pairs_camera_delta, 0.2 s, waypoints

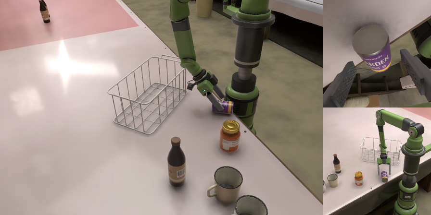R 257 -23 1134, 64 70 33, 24 -59 77, 81. Camera 723, -6 -80 -59

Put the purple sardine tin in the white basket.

position x=+1 y=+22 z=+16 rotation rx=+0.0 ry=+0.0 rz=+0.2
